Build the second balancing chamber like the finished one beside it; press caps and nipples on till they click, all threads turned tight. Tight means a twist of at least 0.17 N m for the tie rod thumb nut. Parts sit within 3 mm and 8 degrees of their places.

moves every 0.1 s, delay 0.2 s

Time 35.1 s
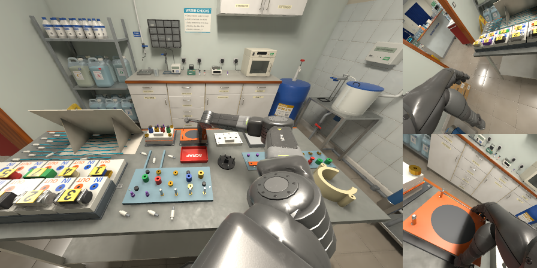C538 R499637420489599506496493600096t515484620i521611622m504609625r487609621l472601604e567573345 L363540175500600500574500433096t515512623i521394624m504394625r487393622l472396602e415549121 E452538

Rt500499500i500501500m500501500r500501500
Rt500499499i500501499m500501499r500501499l500502499
Rt500499498i500502499m500502498r500502499l500503498
Rt500498498i500502498m500502498r500502498l500503498
Rt500496498i500506496m501507495r500507496l500507495
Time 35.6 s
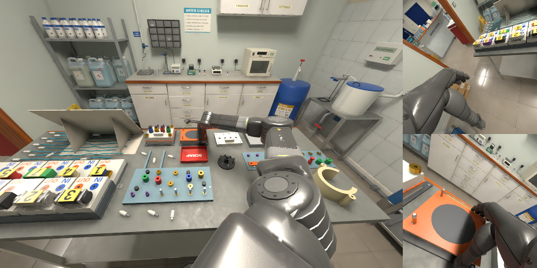C538 R499638420489599506496493600096t515481619i521612621m504610624r487611620l472602604e567573345 L363540175500600500574500433096t515512623i521394624m504394625r487393622l472396602e415549121 E452538

Rt502493496i500506495m501508495r501508494l500510493
Rt498496498i500504497m500506496l500510493
Rt500499499r501502498
Rl500503498
hold
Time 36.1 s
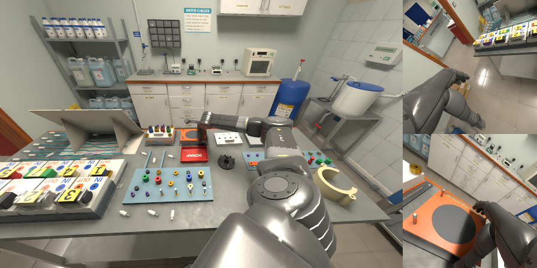C538 R499638420490599506496493600096t515475616i521618617m504619618r488619614l472614595e567573345 L363540175500600500574500433096t515512623i521394624m504394625r487393622l472396602e415549121 E452538

hold
hold
Ri500499500m500499500
hold
R500500501
hold
R500500500
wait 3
R500490501
R500480501
R500473501
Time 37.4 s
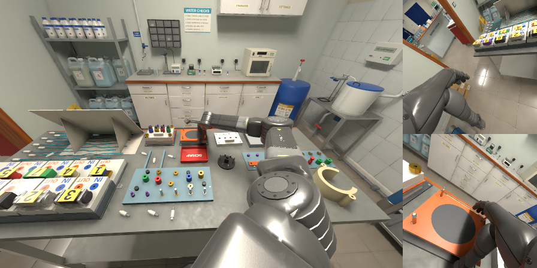C538 R500637420490599506496493600096t515476616i521617617m504618618r488619615l472614595e567573345 L363540175500600500574500433096t515512623i521394624m504394625r487393622l472396602e415549121 E452538

R499472500
R499476500
R499482500
R500490500
hold
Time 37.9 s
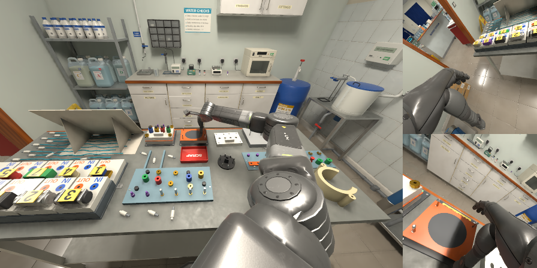C538 R500625420490599507496493600096t515476616i521617617m504618618r488619615l472614595e569570345 L363540175500600500574500433096t515512623i521394624m504394625r487393622l472396602e415549121 E452538

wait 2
Ri500500501
Rt500502502i501497503m501498501r500492503l499500500
Rt501506505i502493506m501495504r500459502l501479511
Rt503509506i502489506m502491506r501428477l504445507
Rt502510505i502491505m502490506r502436456l507429480
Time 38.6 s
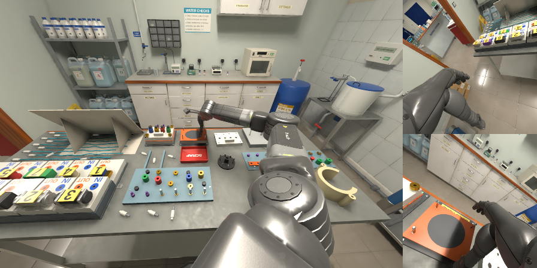C538 R500623420490599506496493600096t515476616i521617618m504618618r488617615l472614595e569569345 L363540175500600500574500433096t515512623i521394624m504394625r487393622l472396602e415549121 E452538

Rt499507503r502464455l505449454
Rr501491472l503479461
Rr501498489l501498481
Rr500500495
Rl500501497
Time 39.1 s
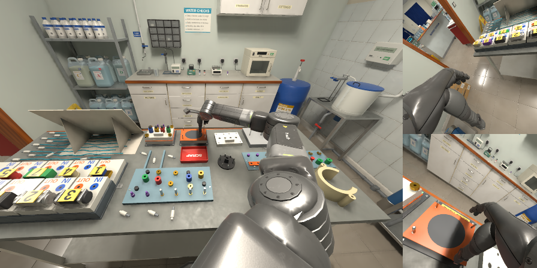C538 R500623420490599506496493600096t516488623i524606624m506607625r490540571l478538565e569569345 L363540175500600500574500433096t515512623i521394624m504394625r487393622l472396602e415549121 E452538

Rl500500498
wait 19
R499498501
R499486501
R501472500t500507501i500494501m500497500
R509463497500500499500t500513501i500489501m500491500
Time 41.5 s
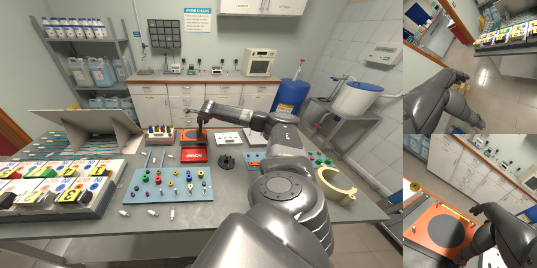C538 R500622420490599506496493600096t515488623i524606624m506606625r490540566l479539560e569569345 L363540175500600500574500433096t515512623i521394624m504394625r487393622l472396602e415549121 E452538

R520465494499500498500t500515501i500486501m500488500
R534477490498499498500t500513500i500488500m500488500
R545491486498498497500t500513500i500488500m500488500
R550499485498498497500t500514500i500489500m500488500
R551500485497499497500t500515500i500488500m500488500
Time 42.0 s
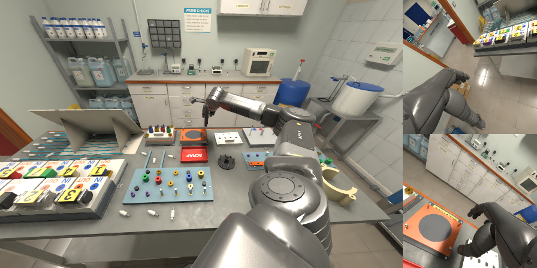C538 R510608416492600505495495600071t515505624i524589625m506593625r490540566l479539560e576563342 L363540175500600500574500433096t515512623i521394624m504394625r487393622l472396602e415549121 E452538

R550500485497499496500t500512500i500488500m500488500
R548501486498498496500t500509500i500488500m500488500e527479472
R545509487498498497500t500501500i500494500m500489500e522485475
R538519489498499498500t500502500i500495500m500495500e516488480
R522533493t500499500i500499500m500500499
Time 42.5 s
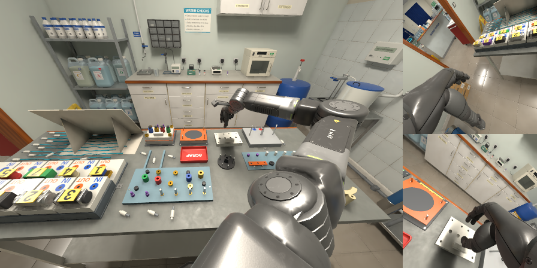C538 R537608408498600502491498600034t515524624i524571626m506574625r490540566l479539560e593550328 L363539175500600500574500433096t515512623i521394624m504394625r487393622l472396602e414548121 E452538

R507543498499500499500t500506499i499496499m500499499r500500499l500500499
R499540501t500501500i500499500m500498500l501500500
R499530501t500504499i500497499m500498500
R500514500t501510498i500495499m500495499r500501498l500501498
R499504500t500501500i500499500m500500501r500500501l500501500
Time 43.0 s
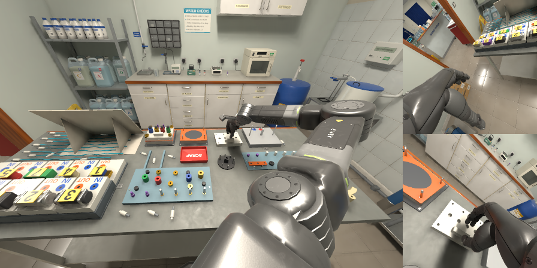C538 R545626406500600500491500600027t515526624i524567625m506569625r490540566l479539559e595549325 L363540176500600500574500433096t515512623i521394624m504394625r487393622l472396602e414549121 E452538

R499499500t500506499i500498500m500497500r500500499l500500499
Rt499494501i500504501m500501501r500500501l500500501
hold
Rr500500501l500500501
hold
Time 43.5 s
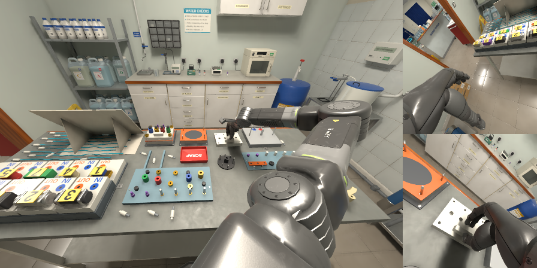C538 R545628406500600500491500600021t515530623i524566625m506567625r490540565l478539559e594550326 L363540175500600500574500433096t515512623i521394624m504394625r487393622l472396602e414549121 E452538

R498499501
hold
hold
hold
R501507500
R502514499t500502500i500497500m500497500
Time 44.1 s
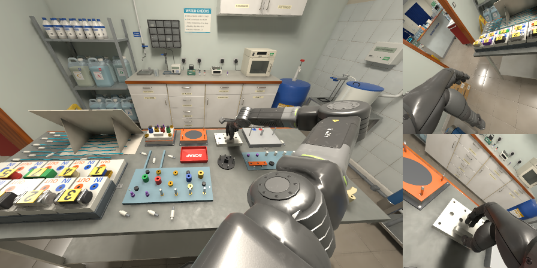C538 R544628406500600500491500600027t515526624i524568625m506567625r490540566l478539560e594550326 L363540175500600500574500433096t515512623i521394624m504394625r487393622l472396602e414549121 E452538

R501517499t500504500i500495500m500495500
R500514500i500495500m500495500
R499509500t500504500i500495500m500495500
Rt500503500i500495500m500495500
Rt500503500i500495500m500495500
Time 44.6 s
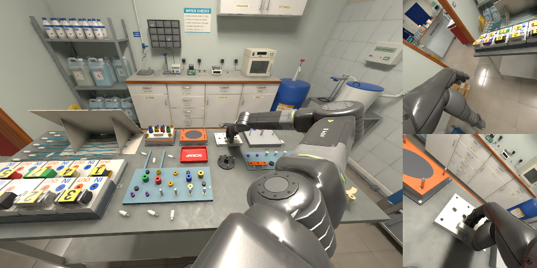C538 R545635405500600500491500600018t515529624i524563625m506563625r490540566l478539560e593551328 L363540175500600500574500433096t515512623i521394624m504394625r487393622l472396602e414549121 E452538

Rt500503501i500499500m500500499
Rt500504501m500501500
Rt501508498i499494498m500495498
Rt503525489i497485494m499485494r500500497l501500498
R499493501t505539477i496477489m498478488
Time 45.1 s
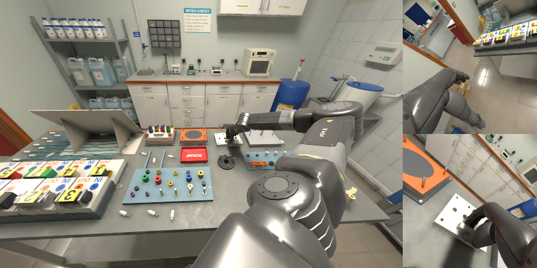C538 R545635405500600500491500600012t515533625i524560626m506560625r490540566l478539560e593551328 L363540175500600500574500433096t515512623i521394624m504394625r487393622l472396602e414549121 E452538

R499481501t506542474i496476488m498478487r500500497l501500497
R499466501t506542475i496476489m498478488r500500497
R499453500i497475488m497477487r500500497l501500498
R499444500t506539477i496473487m498476486r500500497l501500498
R499443500m498474484r500500497l500500498
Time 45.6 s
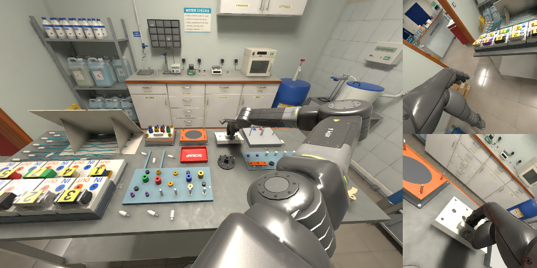C538 R545626405500600500491500600007t516537623i524559626m507559626r490540562l479539556e595549326 L363540175500600500574500433096t515512623i521394624m504394625r487393622l472396602e414549121 E452538

R491448501e503500496
R478458502501500500500r500501497l500500498e497507505
R463472504502501500500e489513516
R452486505503501500500
R445496504503501500500t505539477r500501499l500501499
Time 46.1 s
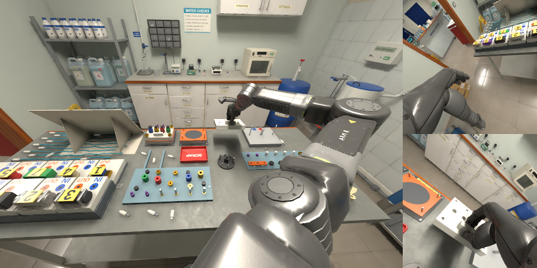C538 R540601406500600500491500600007t516537623i522559626m506558626r490540558l479540553e597547323 L363539175500600500574500433096t515512623i521394624m504394625r487393622l472396602e414549121 E452538

R444499504503502500500
R444499504504502500500
R445498504504501500500r499501499l500501499
R445499504504501501500
R446500504503502501500t504538478r500501499l500501499
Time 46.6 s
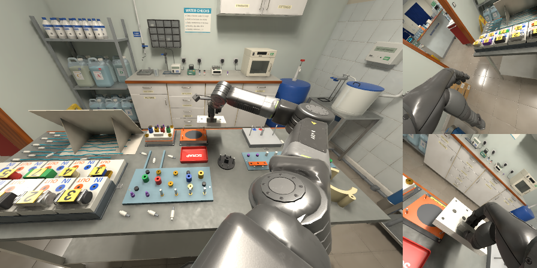C538 R512600408500600505494495600007t516537623i522559626m506558626r490541557l478541552e583558337 L363540175500600500574500433096t515512623i521394624m504394625r487393622l472396602e415549121 E452538

R454510503503501500500
R468526502
R484536501
R495533500501501500500
R501520500
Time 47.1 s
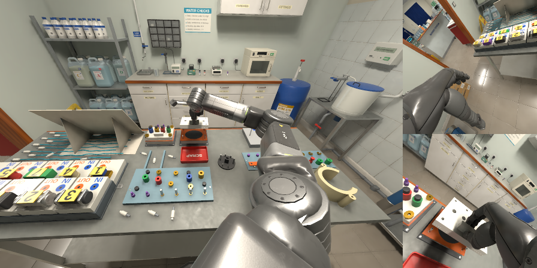C538 R491607410500600509496491599007t515537623i522559626m506558626r490542556l478542551e565569347 L363540175500600500574500433096t515512623i521394624m504394625r487393622l472396602e415549121 E452538

R501508500
hold
hold
hold
hold
